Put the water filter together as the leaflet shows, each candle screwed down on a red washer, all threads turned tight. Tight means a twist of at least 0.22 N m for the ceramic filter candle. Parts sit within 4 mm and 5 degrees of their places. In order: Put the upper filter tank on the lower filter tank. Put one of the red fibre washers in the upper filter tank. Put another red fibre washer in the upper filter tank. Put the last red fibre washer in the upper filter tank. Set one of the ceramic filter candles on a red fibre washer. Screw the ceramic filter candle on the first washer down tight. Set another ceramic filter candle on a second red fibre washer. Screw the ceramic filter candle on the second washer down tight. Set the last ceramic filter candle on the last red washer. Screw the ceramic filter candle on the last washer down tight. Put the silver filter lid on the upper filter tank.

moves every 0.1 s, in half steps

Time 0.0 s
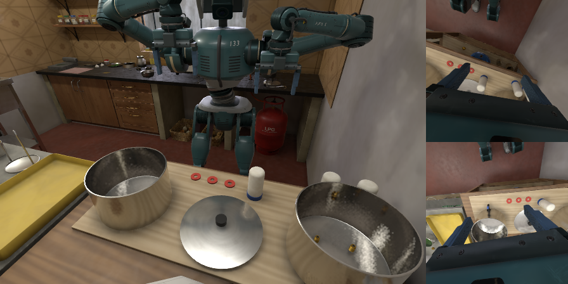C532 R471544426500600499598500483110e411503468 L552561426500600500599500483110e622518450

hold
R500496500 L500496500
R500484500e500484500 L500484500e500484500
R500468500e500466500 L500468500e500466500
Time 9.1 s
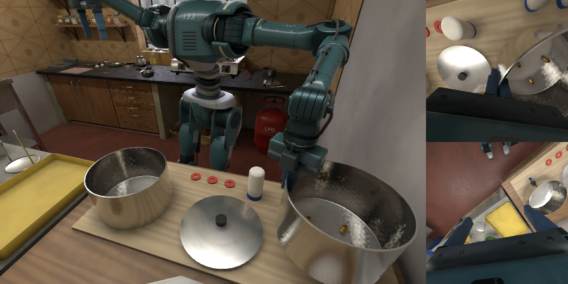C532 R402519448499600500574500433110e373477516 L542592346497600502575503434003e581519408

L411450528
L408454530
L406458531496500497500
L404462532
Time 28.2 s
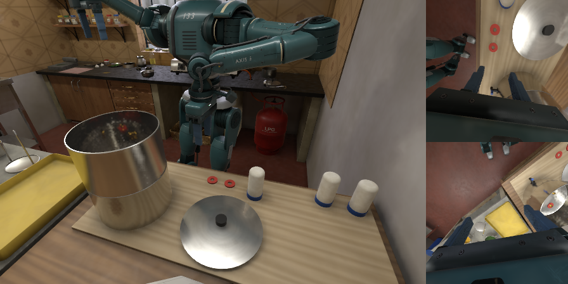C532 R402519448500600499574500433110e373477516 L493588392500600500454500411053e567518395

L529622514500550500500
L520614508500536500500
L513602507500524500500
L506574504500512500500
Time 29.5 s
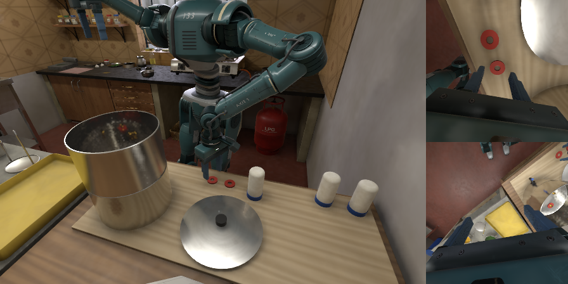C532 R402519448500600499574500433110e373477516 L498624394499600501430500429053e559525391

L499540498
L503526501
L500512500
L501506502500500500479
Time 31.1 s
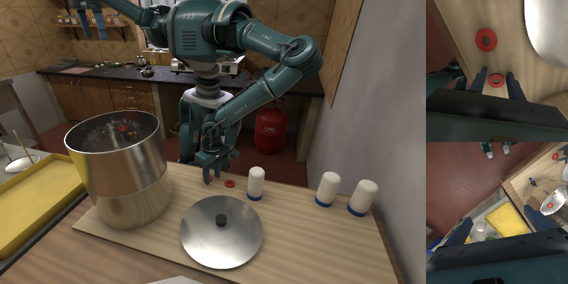C532 R402519448500600499574500433110e373477516 L497630394497600500429498429046e556527390

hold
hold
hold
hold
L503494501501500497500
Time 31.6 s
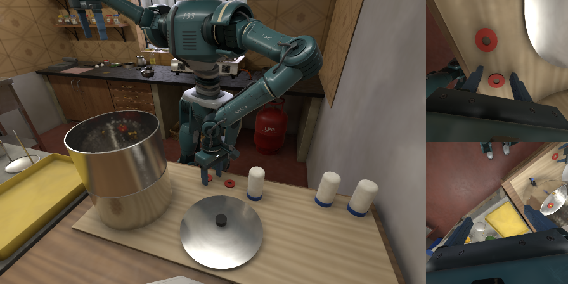C532 R402519448500600499574500433110e373477516 L497629394497600500429498429058e556527390

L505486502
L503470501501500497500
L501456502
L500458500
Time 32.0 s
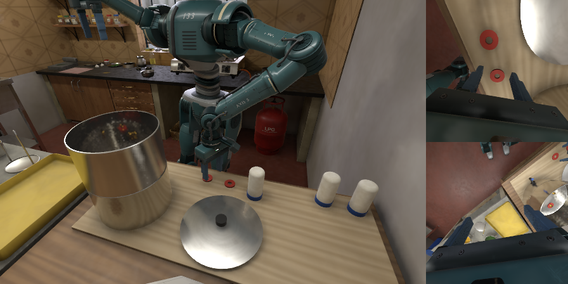C532 R402519448500600499574500433110e373477516 L498622394499600500429499429058e559525391

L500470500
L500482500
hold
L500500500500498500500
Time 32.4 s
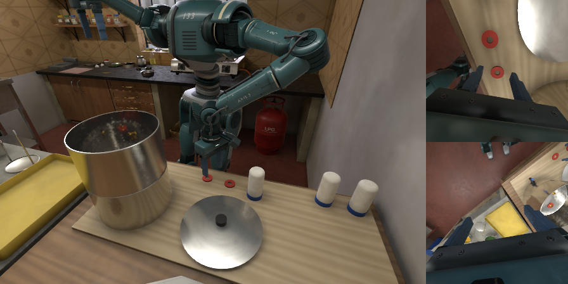C532 R402519448500600499574500433110e373477516 L498619394499600500429500429058e561523392

hold
hold
L491498504500500500495
L480496510
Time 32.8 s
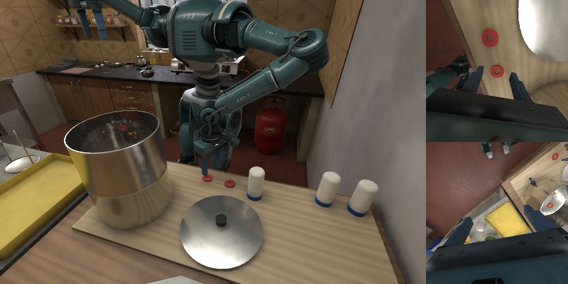C532 R402519448500600499574500433110e373477516 L496619395499600500430499429053e561524392

L478500513
L479504512
L488504508
hold
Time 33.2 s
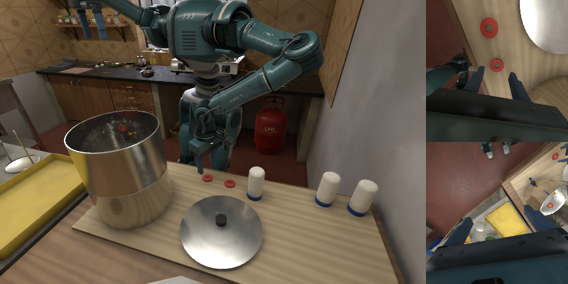C532 R402519448500600499574500433110e373477516 L493619397499600500430500429053e557525390

L500500500
hold
L500502500
L500510500
L500522500
L500538500
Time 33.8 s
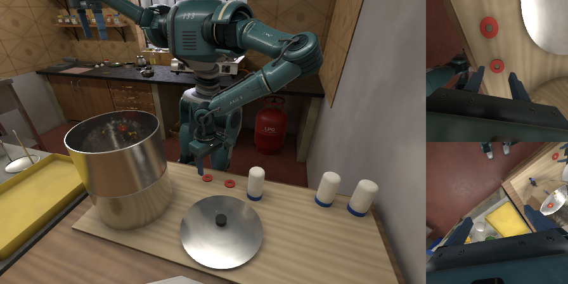C532 R402519448500600499574500433110e373477516 L493621397499600500430500429053e556526390

L500550500
L500542500
L500526500e481506494
L500510500500502500500e487500495
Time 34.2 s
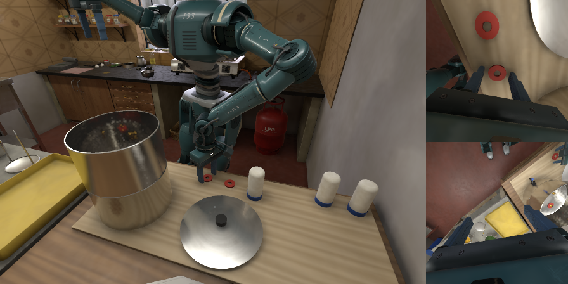C532 R402519448500600499574500433110e373477516 L493630397499600500430500429053e551529388

hold
L500500500
L500500500500500500479
hold
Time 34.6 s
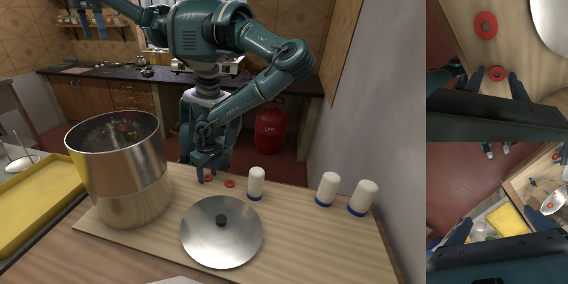C532 R402519448500600499574500433110e373477516 L493630397499600500429500429048e551529388

hold
hold
hold
hold
L500500500500500500494
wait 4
L500484500
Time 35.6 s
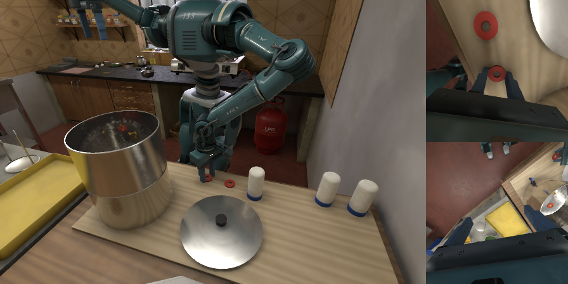C532 R402519448500600499574500433110e373477516 L493630397499600500429500429036e551529388

L500464500
L500434500500498500500
L498408501
L497388499
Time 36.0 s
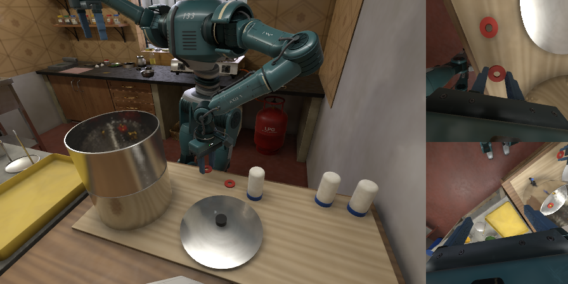C532 R402519448500600499574500433110e373477516 L493617397499600500430500429036e557524390

L497376499
L497372499
L495370498
L485374496
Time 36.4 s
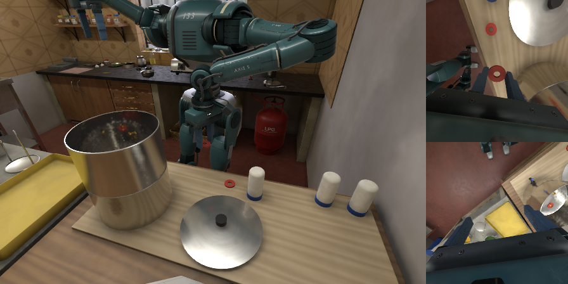C532 R402519448500600499574500433110e373477516 L493590397499600500429499429036e566517395

L470376493502498499500e482468491
L447386488e451460473
L427398483e430458463
L409416478e409458460
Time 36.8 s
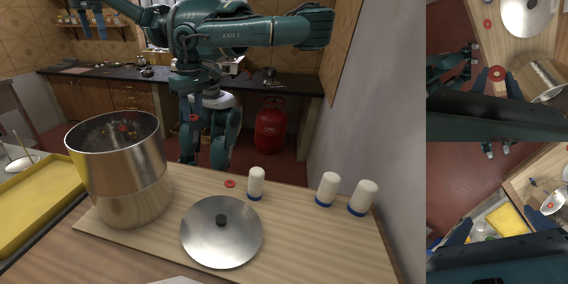C532 R402519448499600499574500433110e373477516 L483565395500600500430500429036e558510390

L394436475e395460463
L384462473e385466470
L378484471e382478478
L376506470e379490486
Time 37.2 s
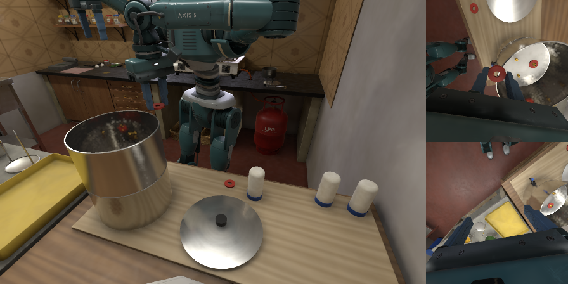C532 R402519448499600499574500433110e373477516 L459556389501600501430501429036e533503383

L378528471e384502495
L388552473
L403570475496500502500
L428586482
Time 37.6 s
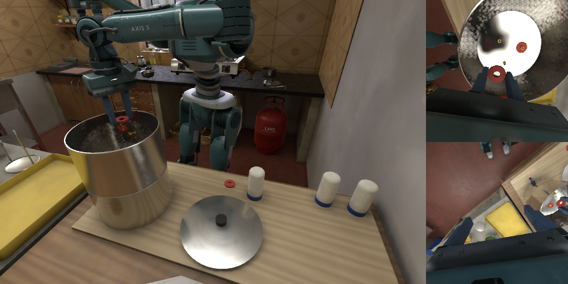C532 R402519448499600499574500433110e373477516 L434565383501600501430501429036e509506383

L452590488
L478572491
L493548495e487516502
L499526498
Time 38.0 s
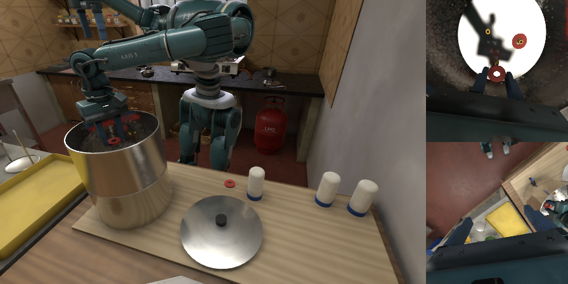C532 R402519448499600499574500433110e373477516 L428580381500600500430500429036e501513384

hold
L503502501
hold
L502502499
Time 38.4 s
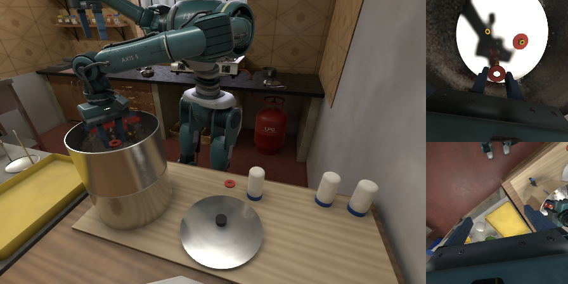C532 R402519448500600499574500433110e373477516 L428581381500600500430500429036e502513384

L500516500
L502532499
L502546499
L502550499
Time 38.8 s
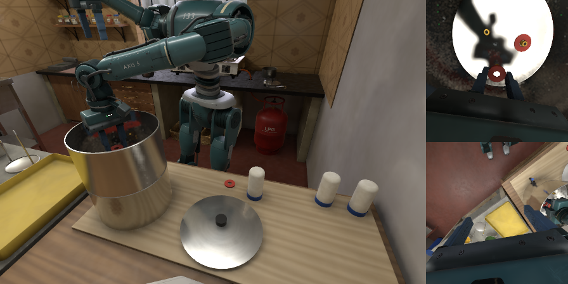C532 R402519448500600499574500433110e373477516 L428587381500600500430500429036e501516384

L501542502
L500532500
L500524500
L501522502
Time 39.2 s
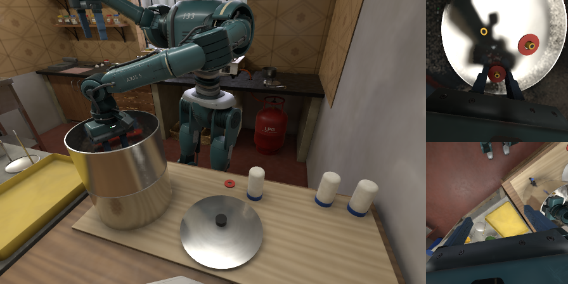C532 R402519448500600499574500433110e373477516 L428594381499600500430500428036e500520385

L500514500
hold
hold
hold
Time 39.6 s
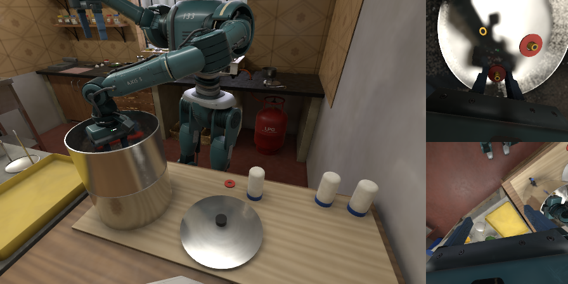C532 R402519448500600499574500433110e373477516 L428596381500600500430500429036e500521385

L500500500500500500510
hold
hold
hold
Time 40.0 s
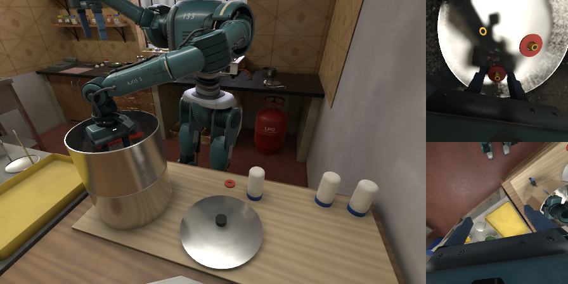C532 R402519448500600499574500433110e373477516 L428596381500600500430500429046e500521385

L500490500
L500476500
L502450499
L507422501500502500500e516458496
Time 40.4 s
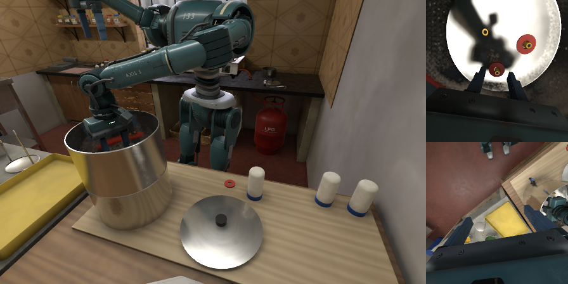C532 R402519448500600499574500433110e373477516 L428589381500600500430500429046e501519385

L516400501500504500500e524442495
L530388503500508500500
L550390506502510499500
L570398506502514499500
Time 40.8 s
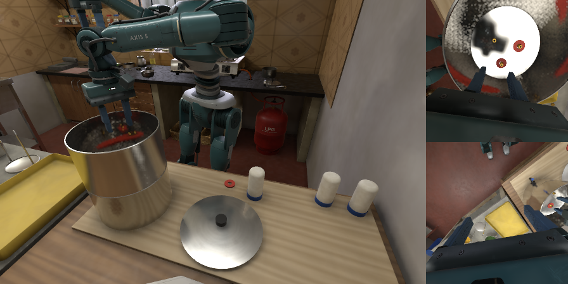C532 R402519448500600499574500433110e373477516 L437565382499600500425499433046e510507383

L591420508502516499506
L607444509500516500500e606478501
L617468511502516499500
L624492512502516499500
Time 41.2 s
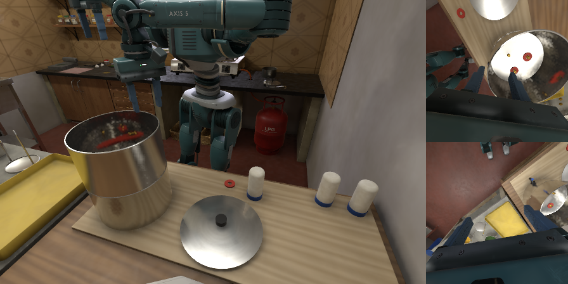C532 R402519448500600499574500433110e373477516 L460555384499600500418499443052e532502383

L626516511502516499500
L623536510501518497500
L615552512501518497500
L610568510501516497500
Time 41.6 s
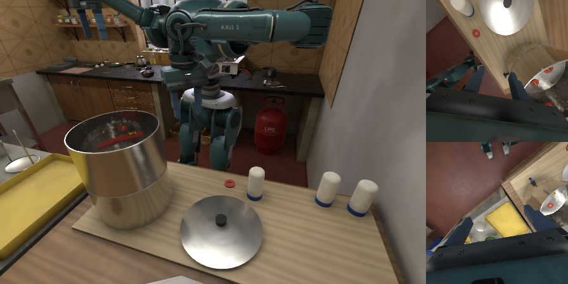C532 R402519448500600499574500433110e373477516 L485563387499600500411499454052e558510390

L600578508500516500500
L594588509500518500500
L582596508499516498500
L571606507501516497500
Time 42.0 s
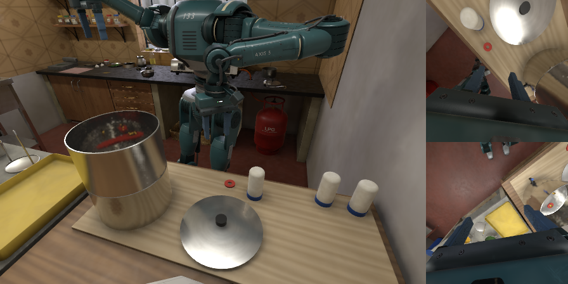C532 R402519448500600499574500433110e373477516 L504583389499600500406499465052e576517403

L556614505502514499500
L544616503500510500500
L531614505498508501500
L517608503
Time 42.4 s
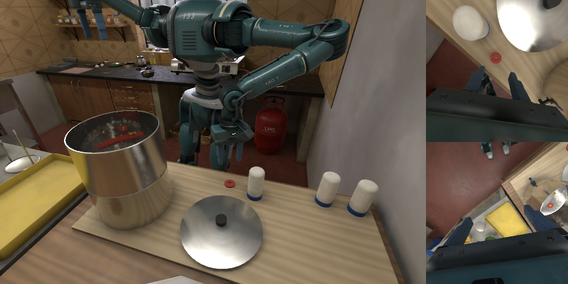C532 R402519448500600499574500433110e373477516 L512608389499600501404499472052e579519406

L507588501499502498500
L503558501
L500530500
hold
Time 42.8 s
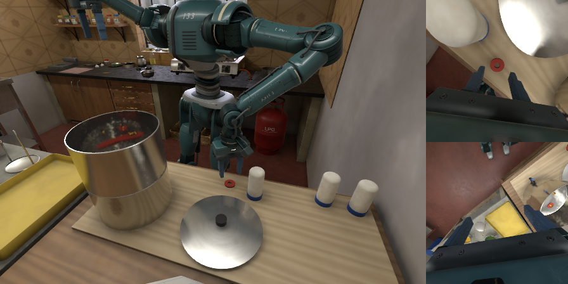C532 R402519448500600499574500433110e373477516 L513619389500600501404500472052e573521401

L500502500
hold
hold
L500510500
L500522500
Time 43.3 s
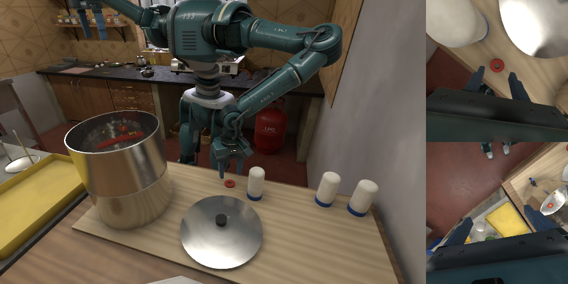C532 R402519448500600499574500433110e373477516 L513621389499600500404500472052e573522400

L500538500
L500548500499502503500
L500540500
L501526502500500500500
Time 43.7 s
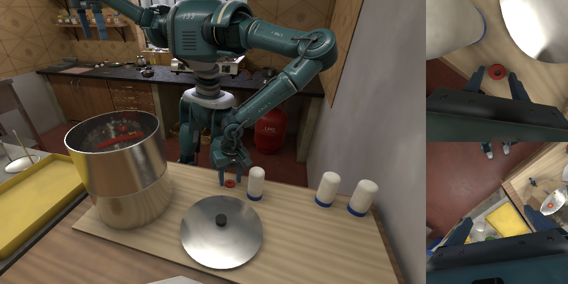C532 R402519448500600499574500433110e373477516 L513629389499600500404499472052e569524397

hold
L500502500
hold
L499500498500500500480
hold
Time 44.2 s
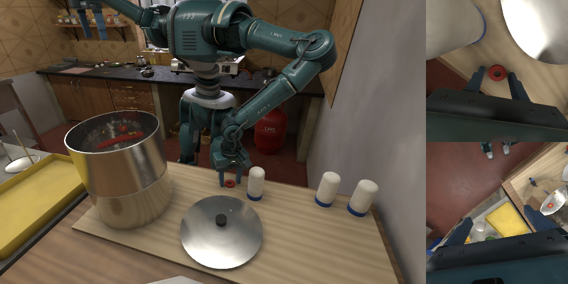C532 R402519448500600499574500433110e373477516 L513630389499600500404499472046e568525397

hold
L500500500
hold
hold
L500500500500500500494
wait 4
L500484500
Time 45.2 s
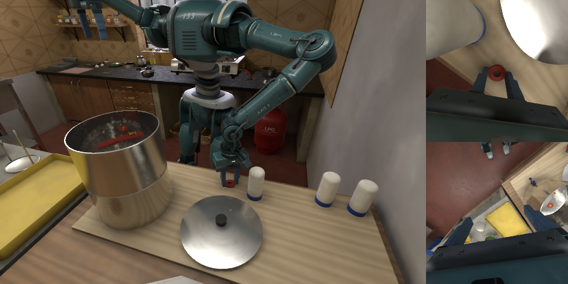C532 R402519448500600499574500433110e373477516 L513630389499600500404499472036e568525397

L500464500
L497434499500502500500
L492408497500506500500
L479388495500518500500
